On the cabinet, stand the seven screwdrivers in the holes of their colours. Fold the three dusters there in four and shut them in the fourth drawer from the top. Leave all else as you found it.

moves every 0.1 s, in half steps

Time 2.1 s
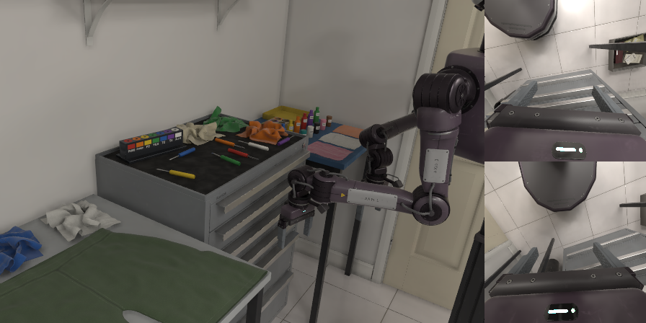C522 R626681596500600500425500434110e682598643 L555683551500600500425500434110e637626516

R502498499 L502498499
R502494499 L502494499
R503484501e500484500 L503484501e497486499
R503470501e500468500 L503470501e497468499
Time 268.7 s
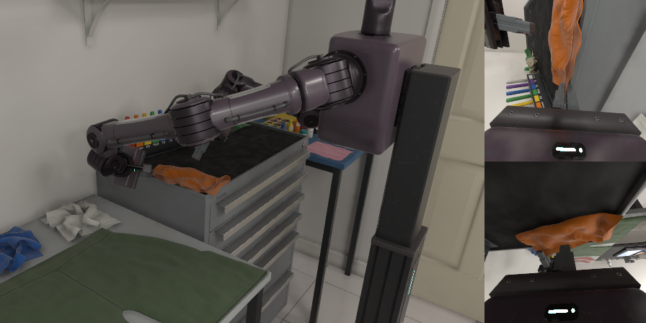C522 R475624565462575445583500444000e569595617 L442634558538550578478587455002e482564475

R529530475e519508514
R515538482e512502514
R504538491e505496513
R501532497e501498506
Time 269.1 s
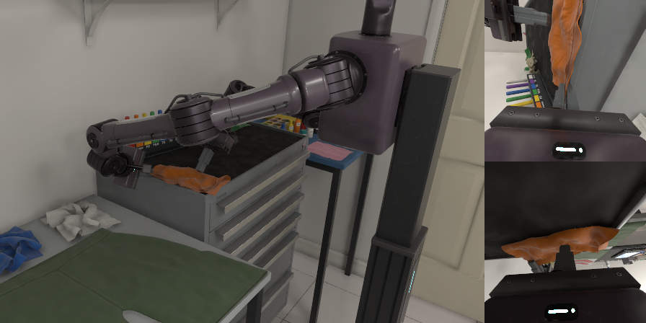C522 R478633561463575445583500444000e573597620 L441634557538550578478587455002e482564475

R501526497
R501520497
R503512496
R504506498
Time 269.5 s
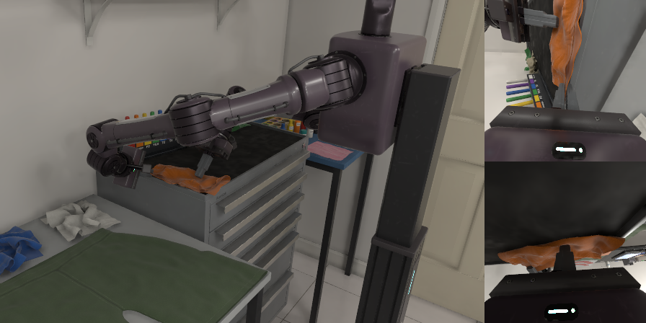C522 R477636561463574444583500444000e573598619 L441634558538550578478587455002e482564475

hold
hold
hold
hold
L505494502505502504500
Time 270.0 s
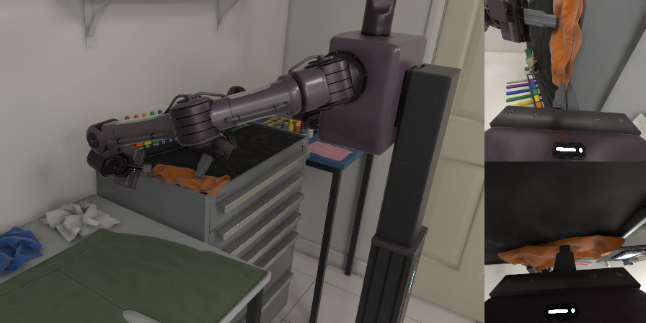C522 R477636561463574444583500444000e574598619 L441634558538550578478587456002e482564475

L505488502511504508500
L506484499517504511500
L508480498521506513500
L508478498525508516500
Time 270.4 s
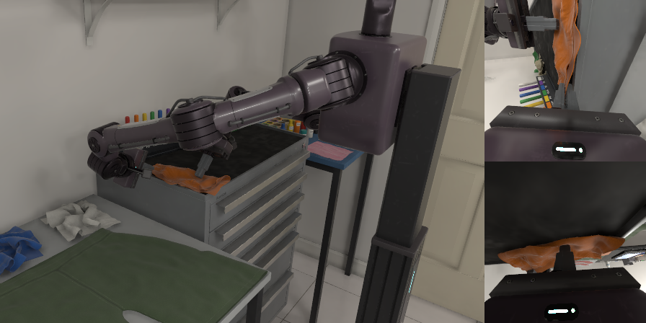C522 R477636561463574444583500444000e574598619 L442630557537542583468590469002e483565471

L509474500529510519500
L511474499529510520500
L512476498529508519500
L514476497529508519500
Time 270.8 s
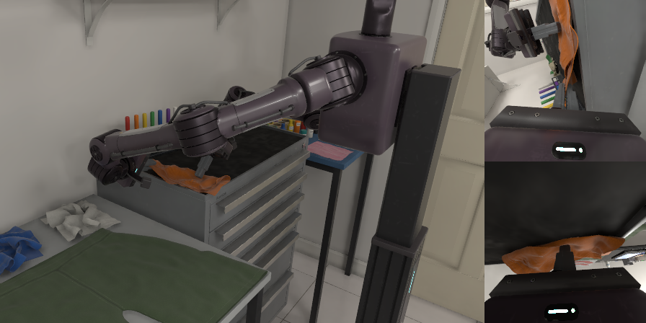C522 R477636561463574444583500444000e574598619 L444626557538530588455589489002e485566467

L515476498529506520500
L517478498529506520500
L518478495529506520500
L520478496527506524500
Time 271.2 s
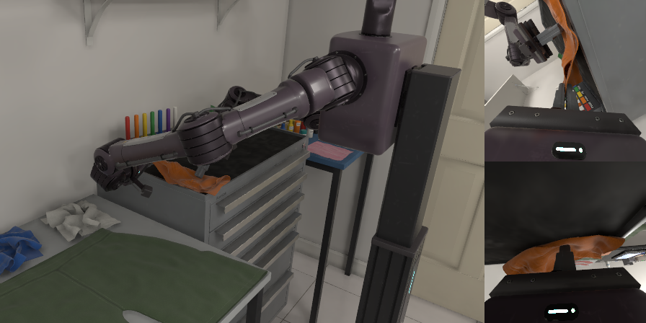C522 R477636561463574444583500444000e574598619 L446621556539516591442581511002e488569463

L522478495523506526500
L524478494518506529500
L527480494516504532500e508486473
L527480494516504532500
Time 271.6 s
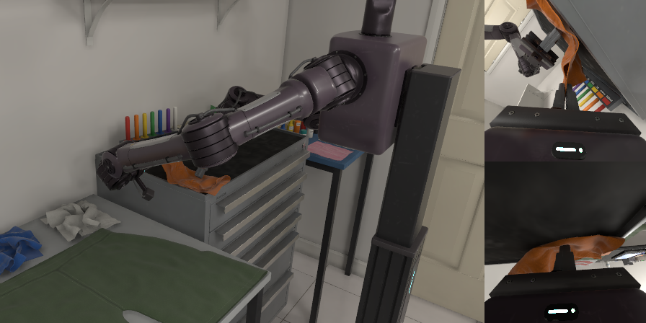C522 R477636561463574444583500444000e574597619 L451617555540511591426563525002e491567457

L527482492516504532500
L527484492514504533500
L530486492513504532500
L533488493513504532500
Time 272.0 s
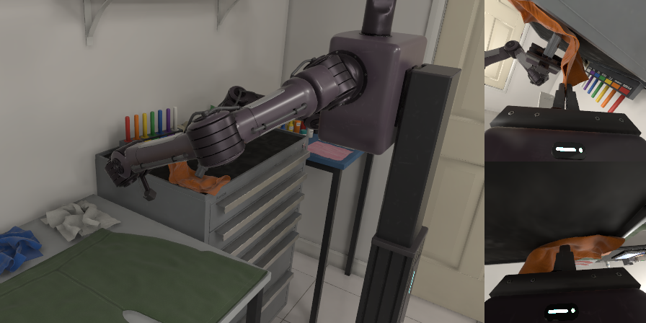C522 R477636561463574444583500444000e574597619 L457613553540511591413536534002e494564451

L532488492514504533500
L532490492516504532500
L532492492516504532500
L532494492514504533500
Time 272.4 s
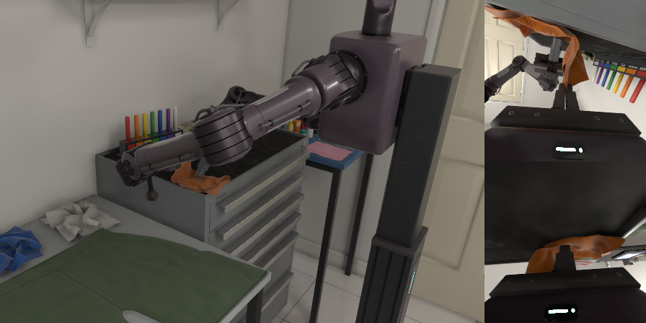C522 R477636561463574444583500444000e574597619 L463612551540510591409512539002e497561445

L532496492514504533500
L534498491516504532500
L534500491515504531500
L532502492513504532500
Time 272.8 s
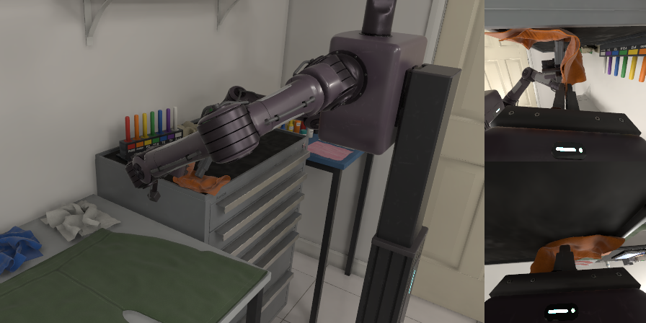C522 R477636561463574444583500444000e574597619 L470612549540510591410485541002e500558442

L533502493514504533500
L532504492514504533500
L532506492514504533500
L530508492516504532500
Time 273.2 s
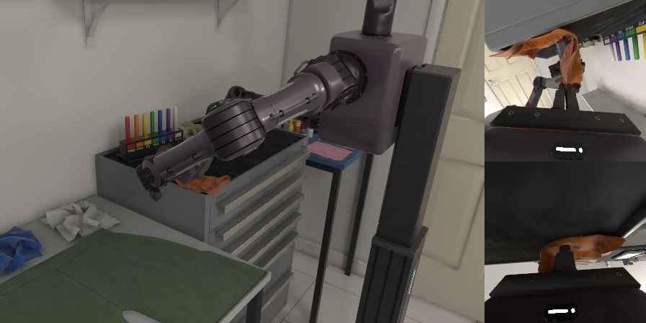C522 R477636561463574444583500444000e574597619 L477613547540511591421455540002e502555439

L528512493515504531500
L526512493513504532500
L526512493514502533500
L526514493514502533500
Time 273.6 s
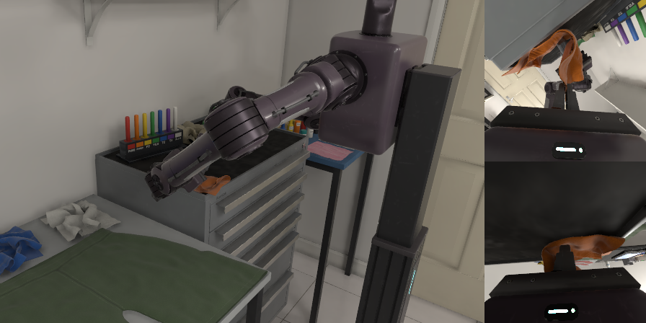C522 R477636561463574444583500444000e573597619 L482616545540511591434435537002e503554438

L525516495514504533500
L522516495514504533500
L520518496516504532500
L519520497514504533500
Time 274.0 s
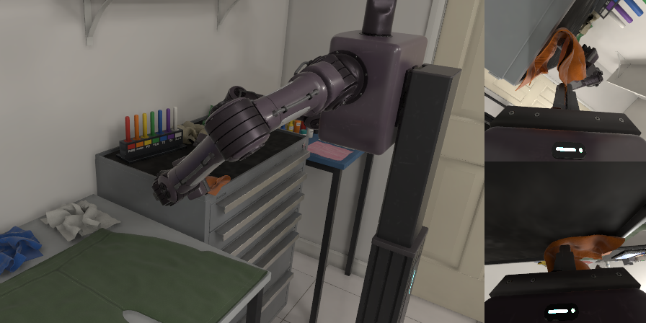C522 R477636561463574444583500444000e573597619 L487620544540510591457415529002e503554437

L519520497513504532500
L516520496513504532500
L512520498512504534500
L511522499510506535500
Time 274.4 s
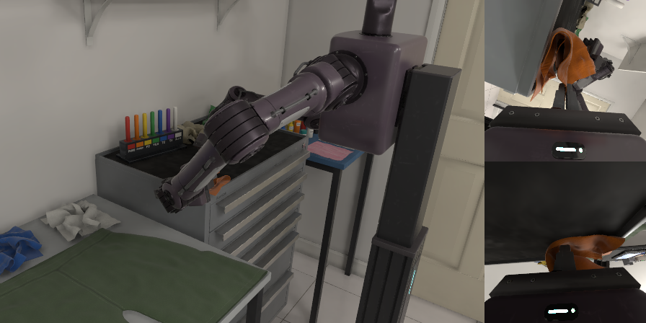C522 R477636561463574444583500444000e573597619 L490625543540512591481404521002e503556438

L508522498509506534500
L506518499508504530500
L506516499506502524500
L506512499505502518500
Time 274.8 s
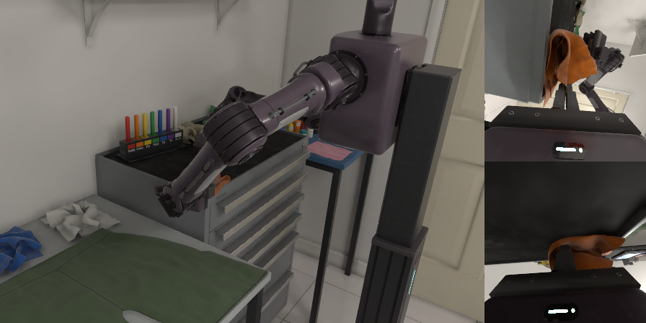C522 R477636561463574444583500444000e573597619 L490630543540515591502401515002e502557439

L504508500502502512500
hold
L503498501499500503500
L503498501
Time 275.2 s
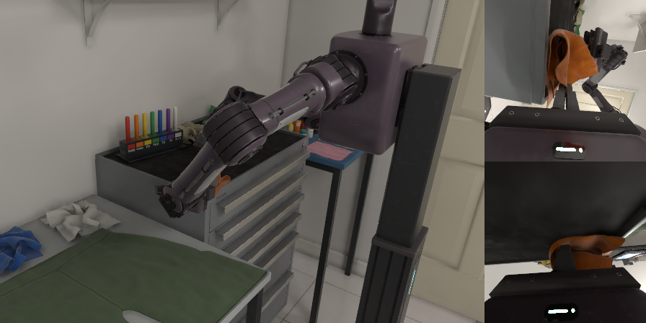C522 R477636561463574444583500444000e573597619 L491630543539516590506401515002e502557439

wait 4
L501498502
hold
hold
hold
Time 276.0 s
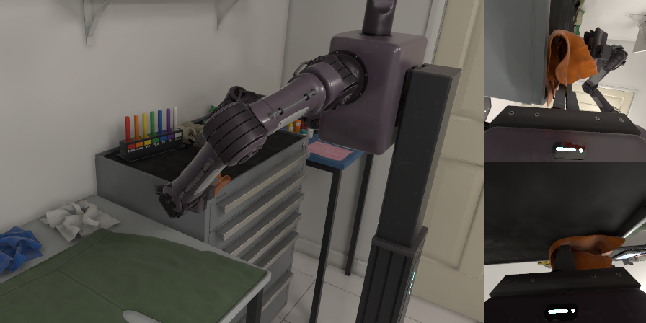C522 R477636561463574444583500444000e573597619 L490631543539516590506401515002e502557439

L504502495
R504502503 L504504491
R507498508 L504504491502500499500
R511492512 L505504493
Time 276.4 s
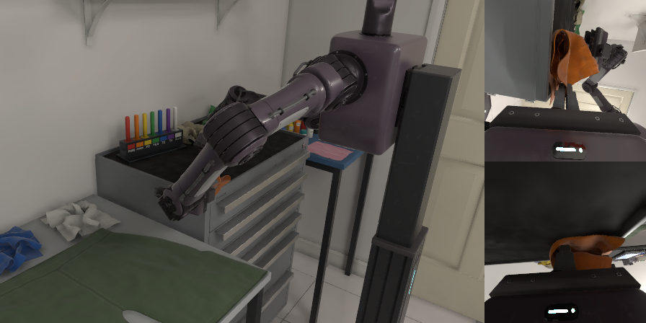C522 R477636561463574444583500444000e574597620 L491631541539515591506401514002e503557439

R516486516
R518482520
R521484521 L504498500
R522488522
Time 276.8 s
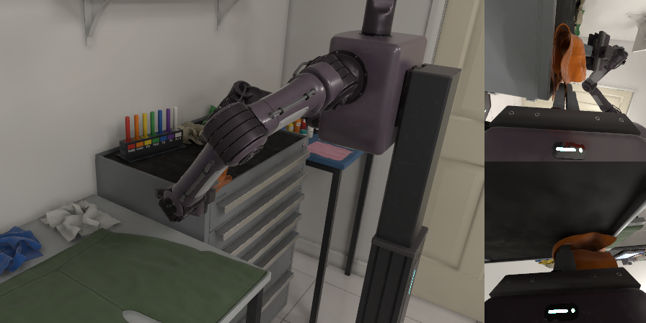C522 R481633566463575445583500444000e576597623 L491632541540515591506401514002e503557439

R522492522e511492524
R522492524e511484533
R522486522e510480535
R520482519e507478533
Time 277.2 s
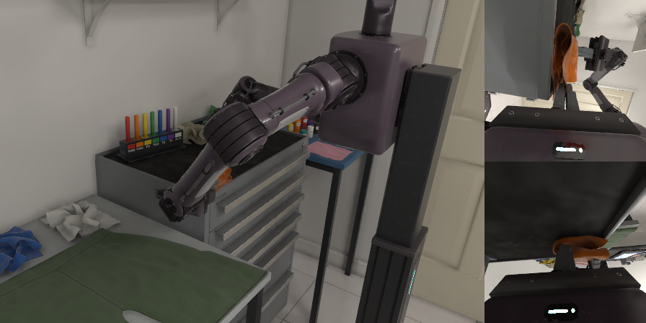C522 R485631570463575445583500444000e580595629 L491632541540515591506401514002e503557439

R516478512e502482524
R511472508e499480519
R510474506e496478518
R510478506e498482517
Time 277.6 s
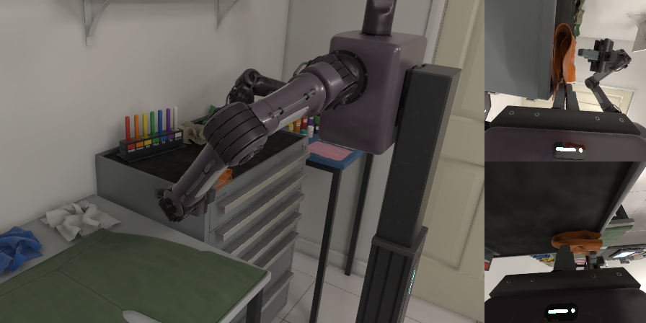C522 R487626572463575445583500444000e581591635 L491632541540515591506401514002e503557439

R509484504e498484513
R508488502e497486511
R505492502
hold
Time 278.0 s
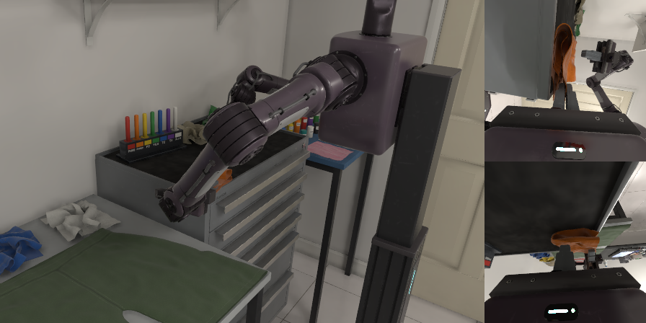C522 R488624573463575445583500444000e581588637 L491632541540515591506401514002e503557439

hold
hold
R499496494
R496492489
R490488482
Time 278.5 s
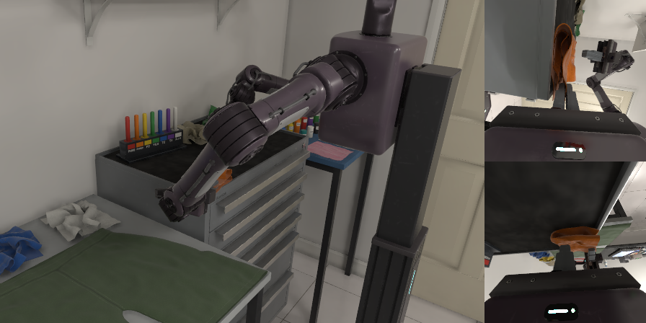C522 R487623572463574444583500444000e580588637 L491632541540515591506401514002e503557439

R486486475
R485486472501498502500
R484488468
R482494467
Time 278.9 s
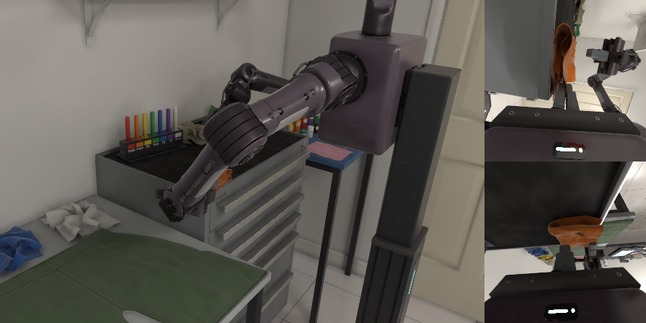C522 R483621565463575444584500445000e574587633 L491632541540515591506401514002e503557439

R483500466
R483504466
R482504467
R485512472
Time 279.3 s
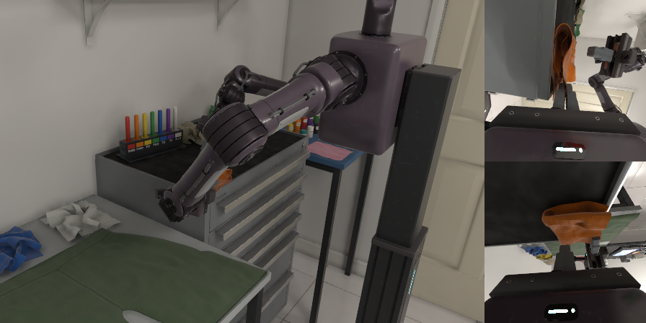C522 R478621558463575444584500445000e569586628 L491632541540515591506401514002e503557439

R490522478
R496530484
R498536492
R500536496
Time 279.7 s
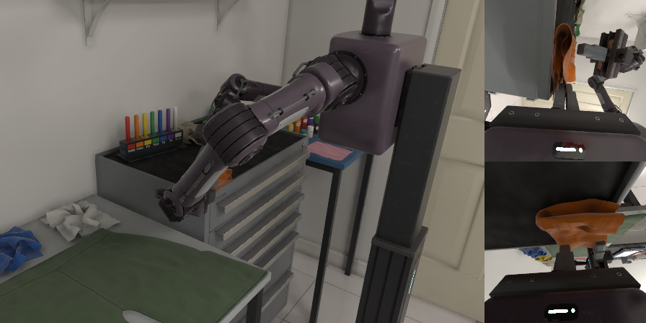C522 R476627554463575445584500445000e568588625 L491632541540515591506401514002e503557439

R502530495
R503524496
R503520496
R502514499
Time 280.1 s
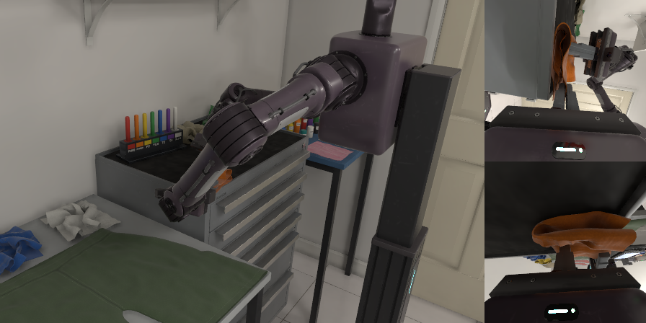C522 R476634553463575444584500445000e568590624 L491632541540515591506401514002e503557439

R502508499
R503504501
hold
hold
